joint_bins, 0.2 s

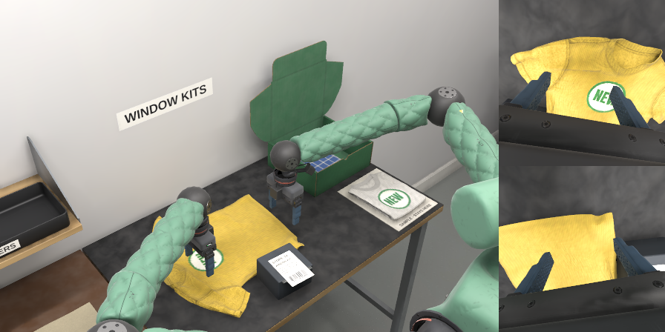R joints 101 32 -102 106 97 -82 -18, 735 -32 112, 0 0 -100, -100 -2 0, 91. L joints 106 55 -109 111 96 -82 -35, 730 283 110, 0 0 -100, 100 1 0, 89. Torso joints 557. Base. Camera -201 833 1223, 63 -50 -59, -63 -78 -2

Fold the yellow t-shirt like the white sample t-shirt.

126 129 127 129 125 130 129 211 125 129 127 128 126 130 126 207 128 128 128 128
